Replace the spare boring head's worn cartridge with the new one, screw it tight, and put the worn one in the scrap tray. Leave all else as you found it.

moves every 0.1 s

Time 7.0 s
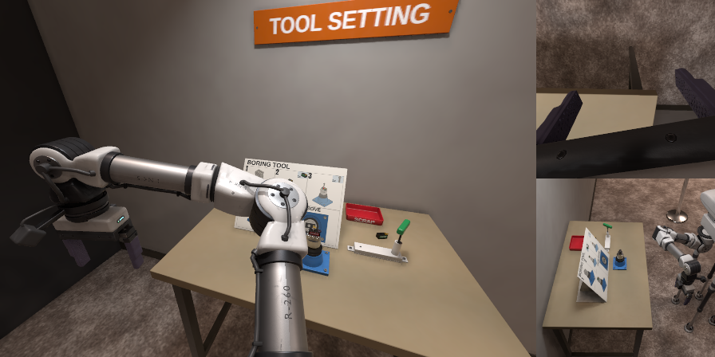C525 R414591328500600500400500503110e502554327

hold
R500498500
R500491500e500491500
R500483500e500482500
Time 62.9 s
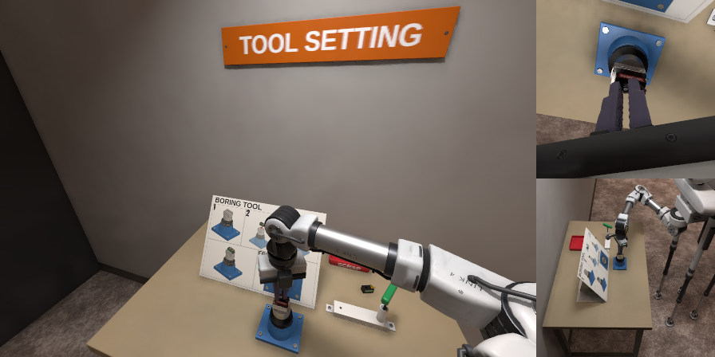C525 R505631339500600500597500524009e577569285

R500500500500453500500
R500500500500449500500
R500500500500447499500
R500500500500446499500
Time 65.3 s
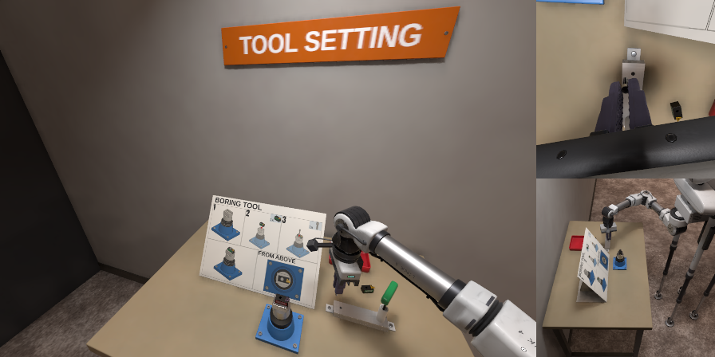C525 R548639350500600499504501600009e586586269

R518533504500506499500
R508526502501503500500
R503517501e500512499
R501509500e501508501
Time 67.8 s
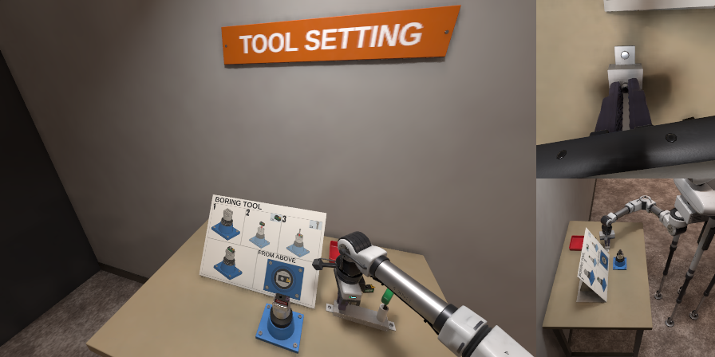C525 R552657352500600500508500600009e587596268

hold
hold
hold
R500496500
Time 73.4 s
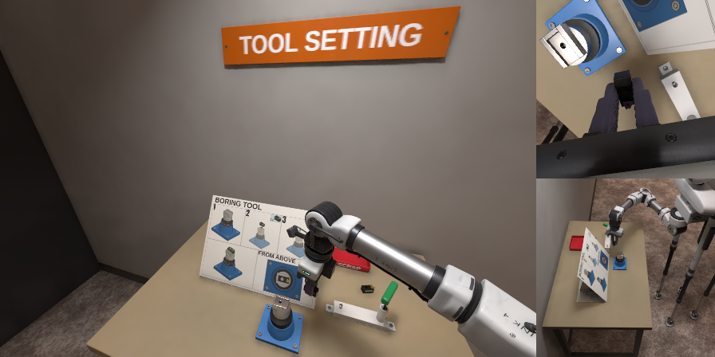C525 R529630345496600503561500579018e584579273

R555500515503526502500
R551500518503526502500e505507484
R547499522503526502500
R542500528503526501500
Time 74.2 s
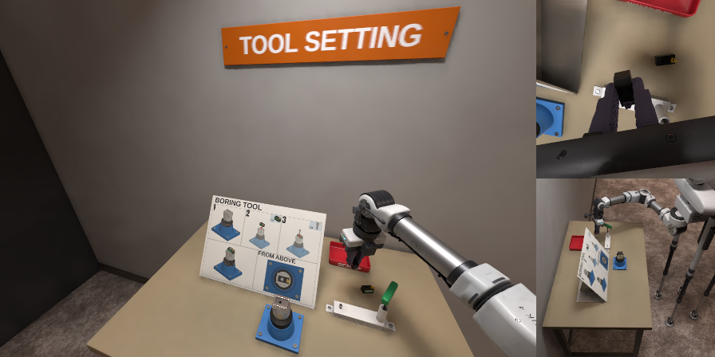C525 R564630371498599514599501512018e585582273

R520504551504526499500
R516511554504525499500
R514519554504525499500
R513529549504522498500
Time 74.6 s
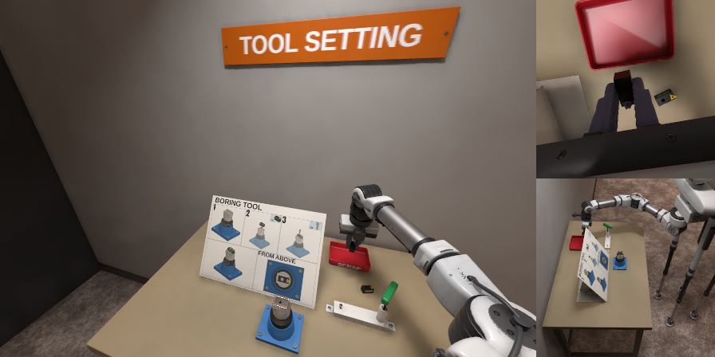C525 R571637394504598518597501474018e577583290

R511534540504518498500
R507532527503513499500
R503526516502507499500
R501517507501503499500
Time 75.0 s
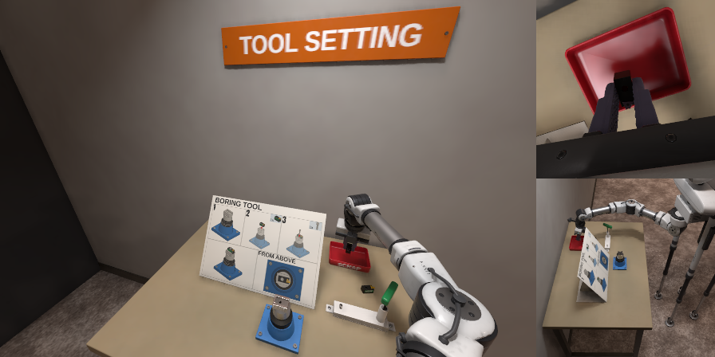C525 R575650404509598520591500458018e570590301

R499508503
R498503501
hold
hold
R500500499
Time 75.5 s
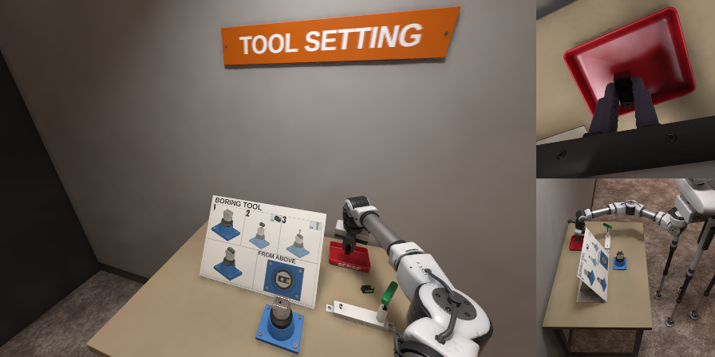C525 R574651404509597521591500458018e569591301

hold
R500500500
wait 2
R500501500
R500504500
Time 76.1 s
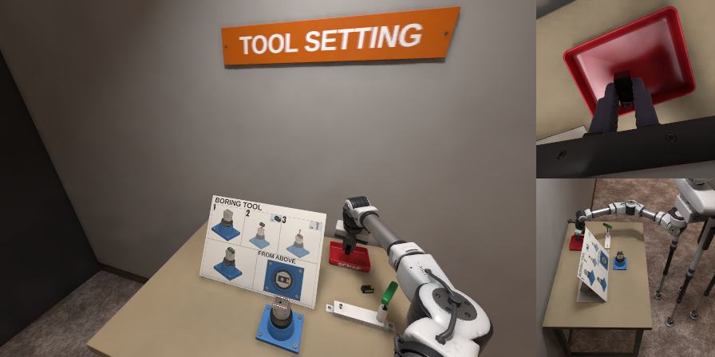C525 R574651404509597521591500458018e569591301

R500510500
R500515500
R500518500
R500517500
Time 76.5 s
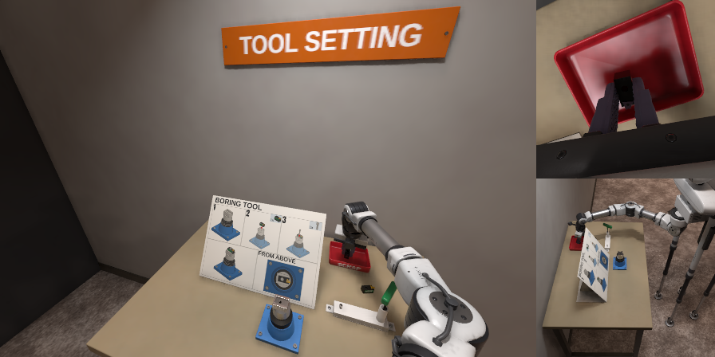C525 R574657404509597520591500458018e569594302

R500513500
R500509500500500500514
hold
hold
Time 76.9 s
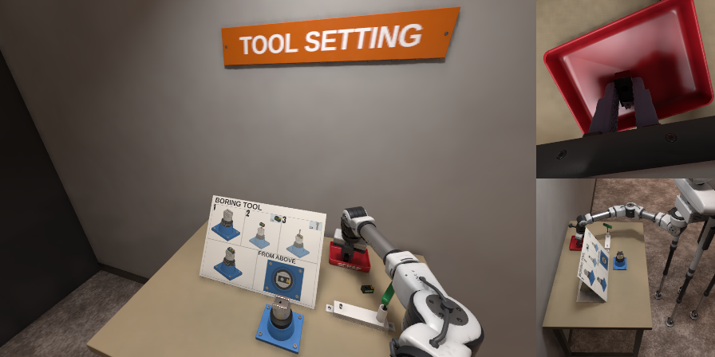C525 R574661404509597520591500458020e569596302

hold
hold
hold
R500493500
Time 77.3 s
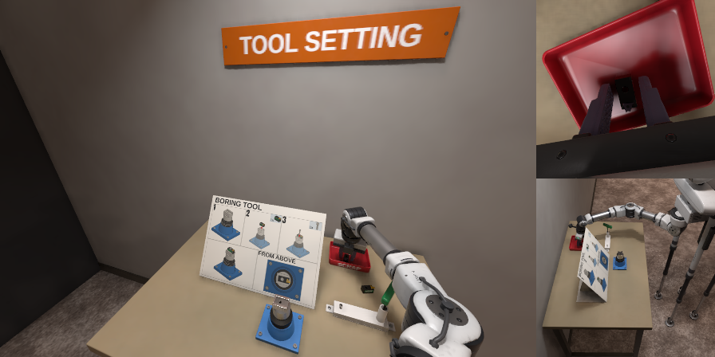C525 R574661404509597520591500458032e569596302

R500486500500500500504
R500479499500498500500
R501477496499494500500
R502484490498485501500
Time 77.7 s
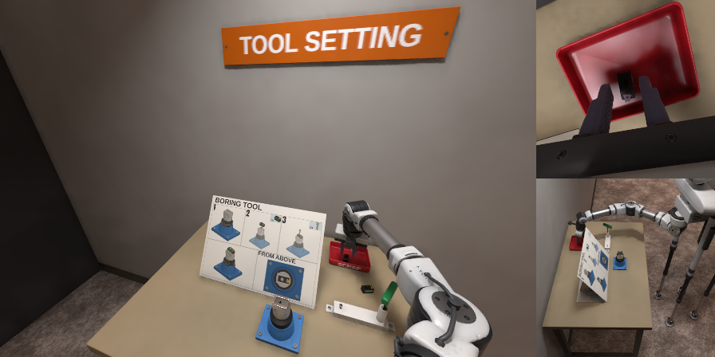C525 R575653403509598520592500462035e570592301

R503493484497474501500
R505499476496462501500
R505500471494452500500
R506500469494447499500
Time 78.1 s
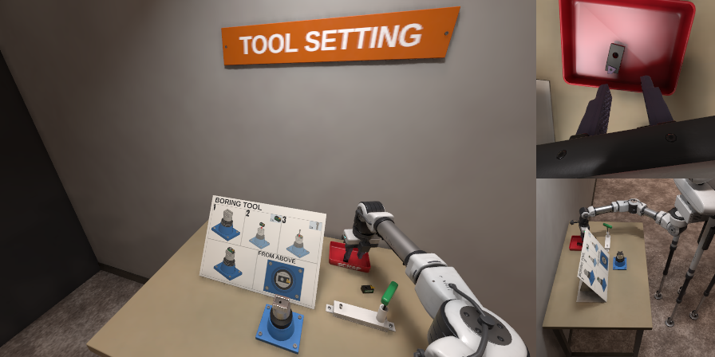C525 R577652394498599516599499515036e575592294

R506500469494445498500
R506500468494445497500
R505500468495446496500e508500485
R505500470496447495500e509499481
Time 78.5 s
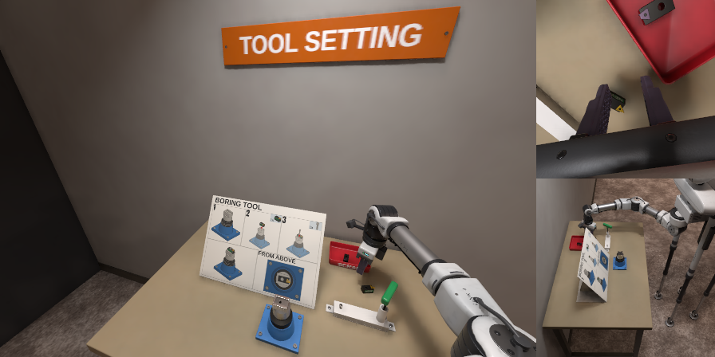C525 R579651380494600504556500583036e579591287

R504500472497450495500e509497481
R503501477498460496500e508498483
R502502483499471497500
R501505491499483498500
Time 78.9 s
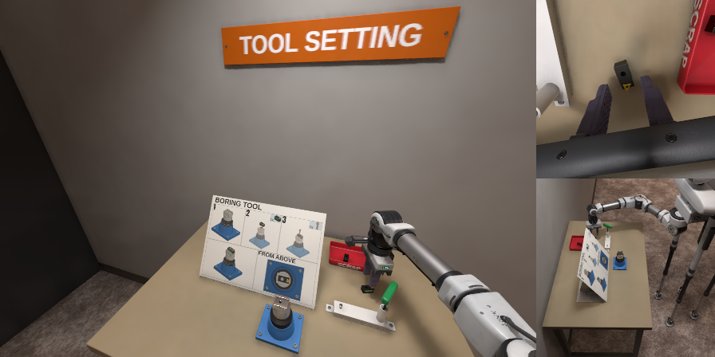C525 R581652370500600500499500600036e583591279

R501508497500493499500
R500509500
R500507500
R500504500
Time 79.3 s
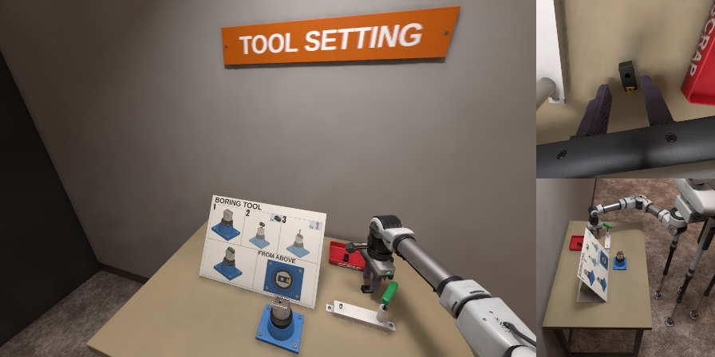C525 R581655369500600500492500600036e583592278

hold
R500501500
hold
hold
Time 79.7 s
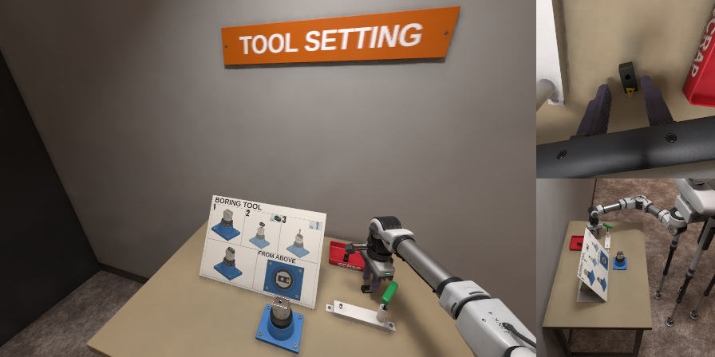C525 R581656369500600500492500600036e583592278

hold
R500501501
R500503502
R500507502
R500510502
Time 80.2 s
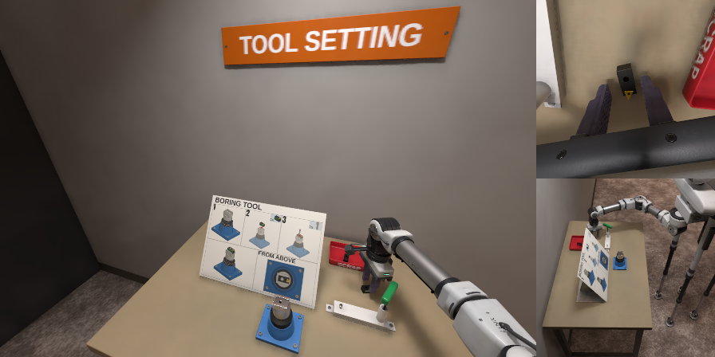C525 R581658370500600500493500600036e583593279

R500512502
R500512501
R500509500
R500506500
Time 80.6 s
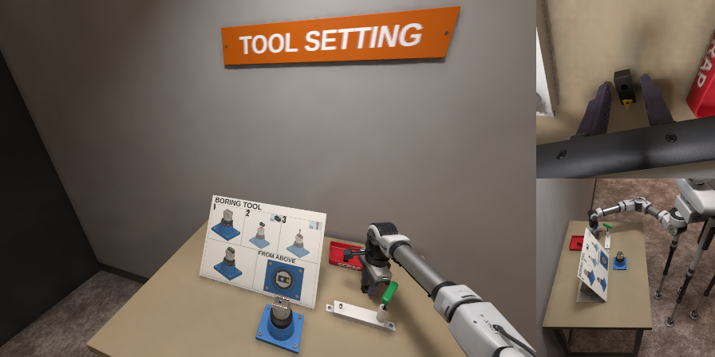C525 R581662370500600500493500600036e582595280

hold
hold
R501500500500500500464
hold
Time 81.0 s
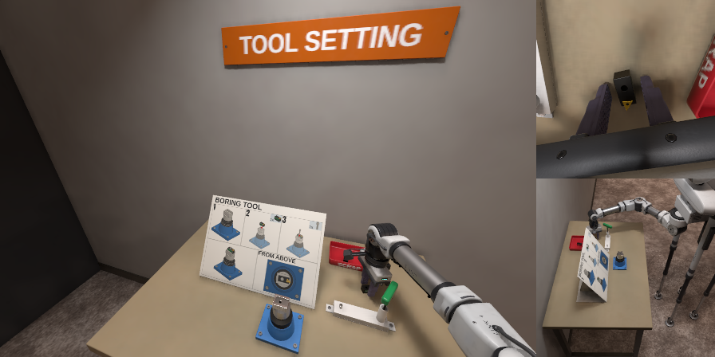C525 R581662370500600500493500600036e582596280

hold
hold
hold
hold
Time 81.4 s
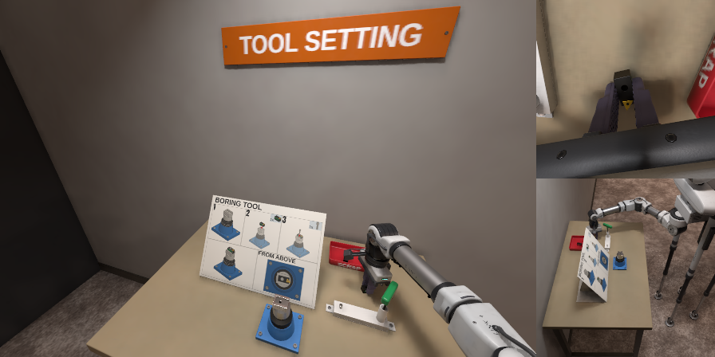C525 R581663370500600500493500600018e582596280

hold
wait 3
R500492500
R499483500
R499470500
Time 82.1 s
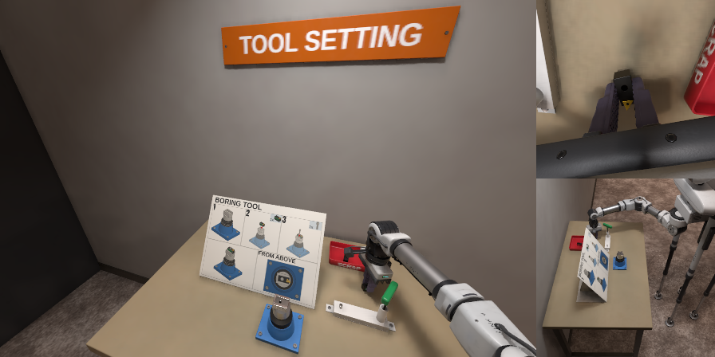C525 R581659370500600500493500600018e583594279

R499459499
R497451498
R492450496499501500500
R480453493499503501500
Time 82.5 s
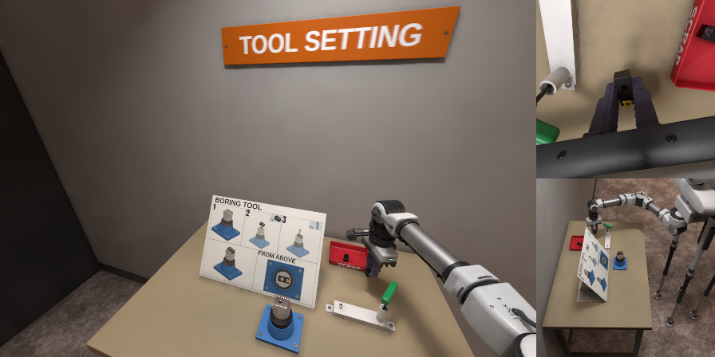C525 R579640369501600500493500600018e583584279

R468458488500505501500
R457470483500506500500
R449483479500507500500
R445493478500508501500
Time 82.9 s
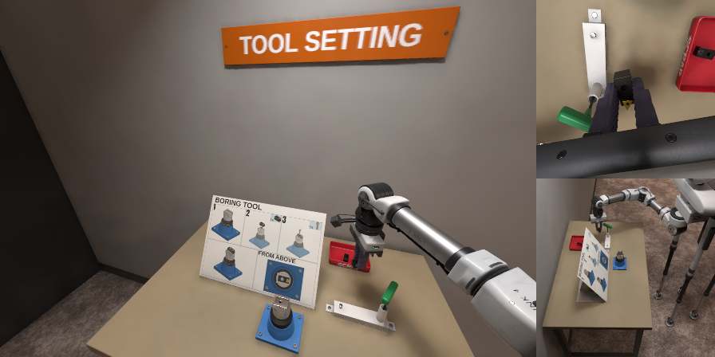C525 R562626362501600500502499600018e583576274

R444499478499508501500
R444500478499508501500e500499500
R443501478500508501500
R443501478500508501500
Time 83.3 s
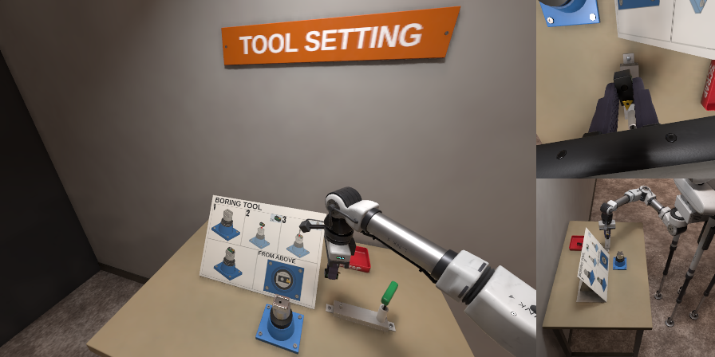C525 R538626352500600500514500599018e583574274

R443500479500508500500
R445500479500508500500
R449501480500507501500
R459501484499506501500
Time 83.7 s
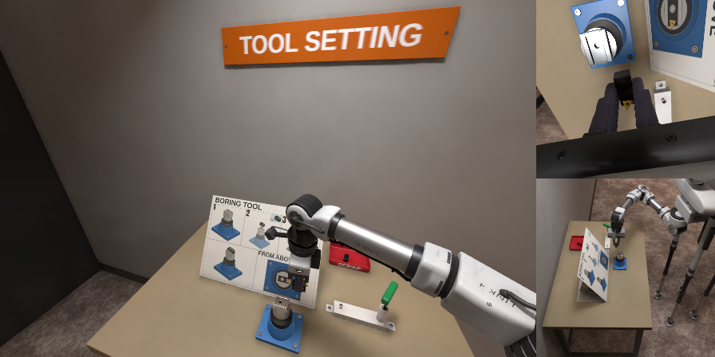C525 R515626342501600500525499597018e580570280

R470502488499504501500
R482506493500502501500
R493509497
R498508500
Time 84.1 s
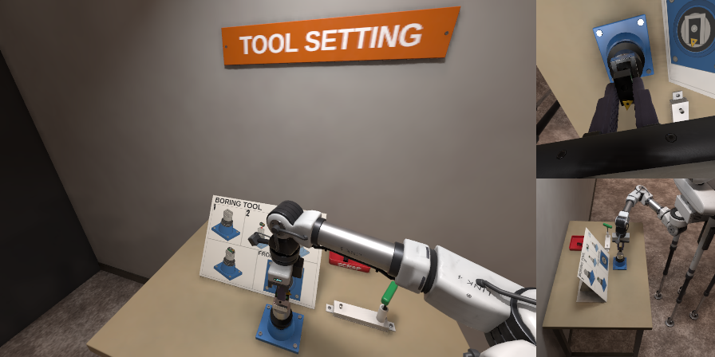C525 R506628339500600500529500596018e578570283

R499506500
R500503500
R500502500
hold
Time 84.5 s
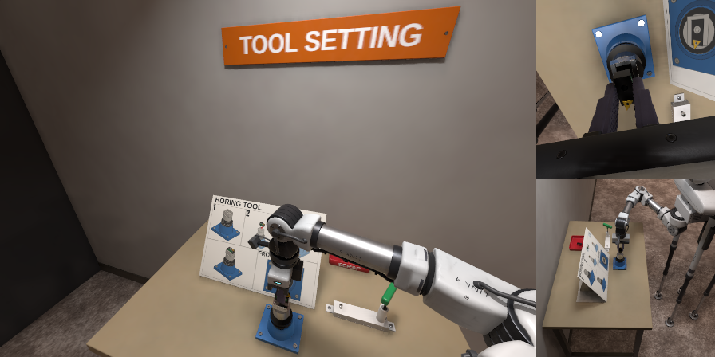C525 R506630339500600500529500596018e578571284

hold
hold
R501501500
R502502501
R502503501
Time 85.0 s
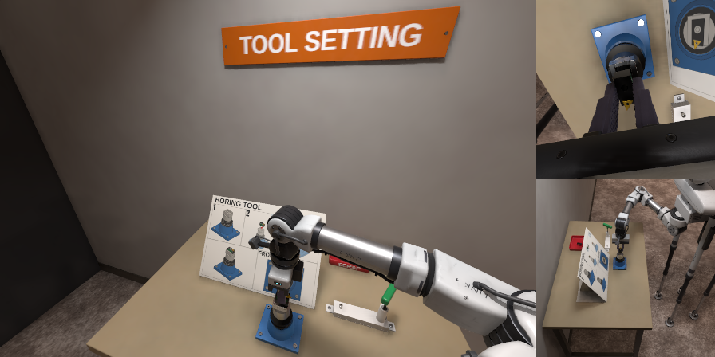C525 R507631339500600500529500596018e578571284

R501505501
R501507500
R500507500
R500506500
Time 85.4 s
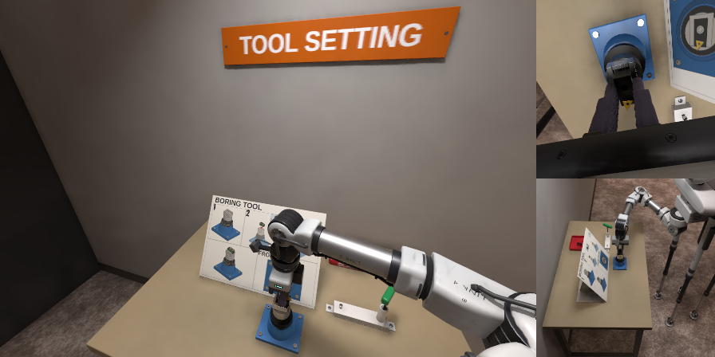C525 R507633339500600500529500596018e579573284

R499505500
R499504500
R498502501
R499502501
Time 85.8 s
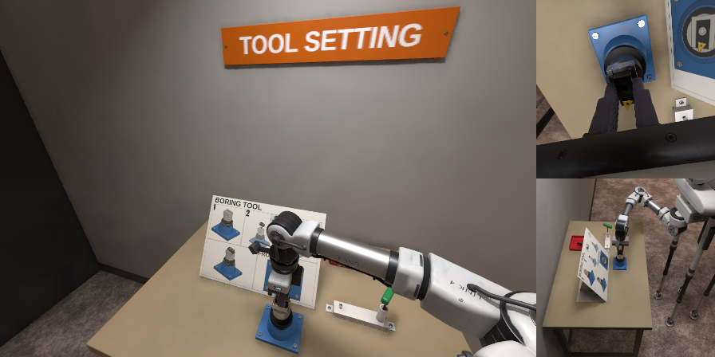C525 R506635339500600500529500596018e578573285

hold
R500503500
hold
hold
R500503500500500500514
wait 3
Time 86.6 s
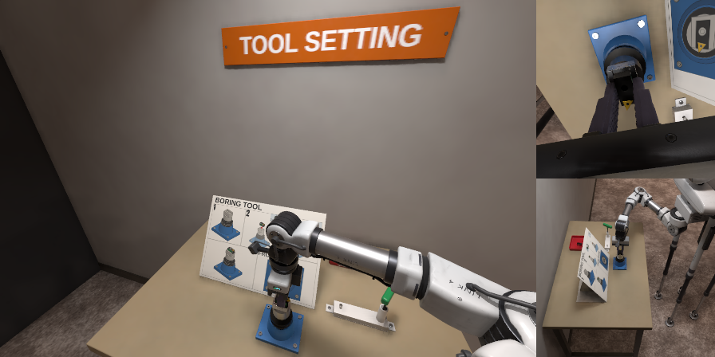C525 R506635339501600500529500596024e578573285

hold
hold
R500498499
R500493499
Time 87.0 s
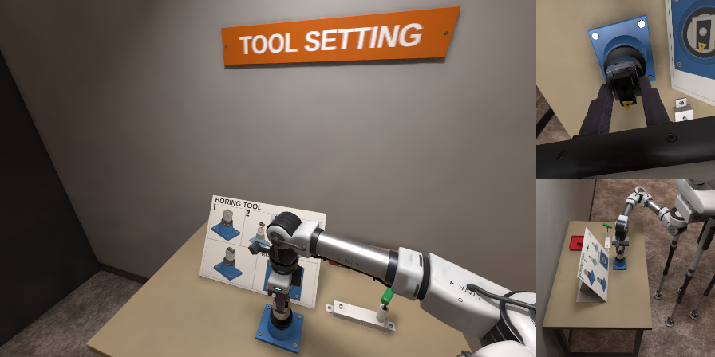C525 R506634339500600500529500596032e578573284

R501488500500500500490
R503485501
R509487503500499500500
R519494505500497500500
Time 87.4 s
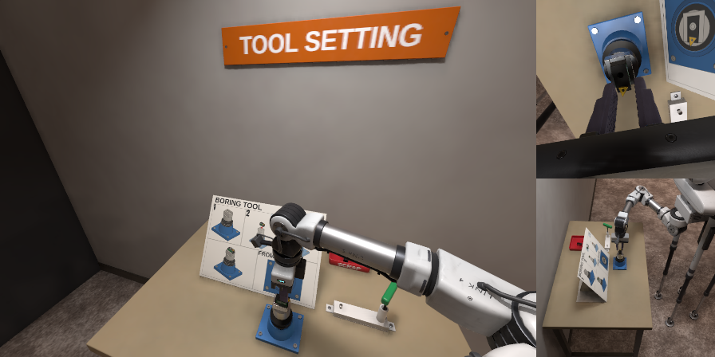C525 R509629340500600500528500596022e579571283

R531499508500496500500
R542500510500495500500
R550503512500494500500
R553509512500493500500
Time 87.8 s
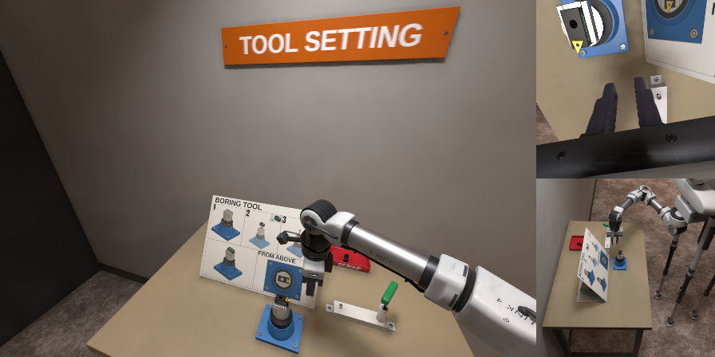C525 R528630345500600500520500598022e583574274

R552517512500493500500
R550524513500493499500
R543531511500494499500
R534535508500496499500
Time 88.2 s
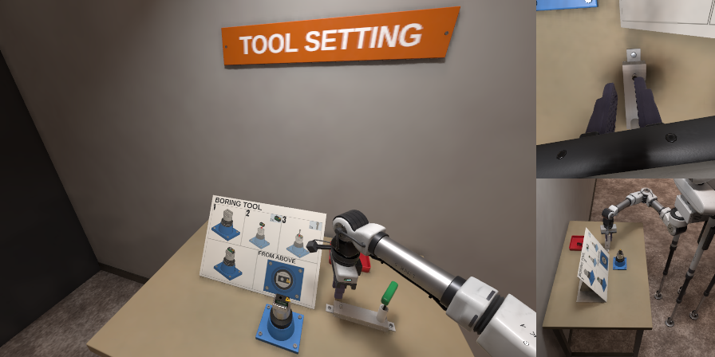C525 R548641350500600500510501599022e586581268

R522534505500497500500
R510528503
R504519501
R501511500
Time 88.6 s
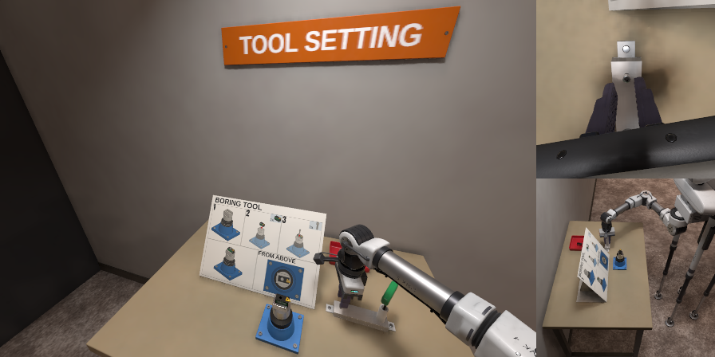C525 R552652351500600499508501600022e587587268

R500505500
R499503500
hold
hold
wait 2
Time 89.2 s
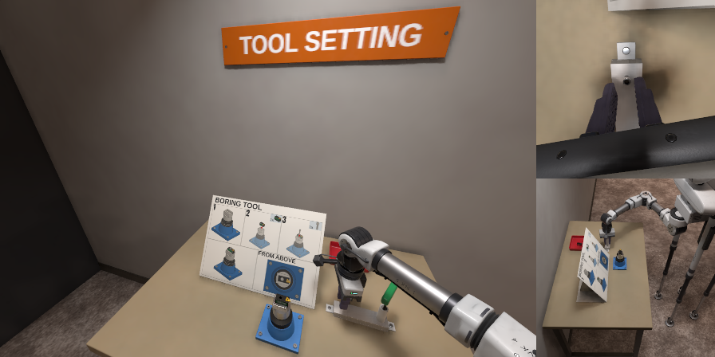C525 R552653351500600500508500600022e587588268

R501502501
R501505501
R500508501
R500510500
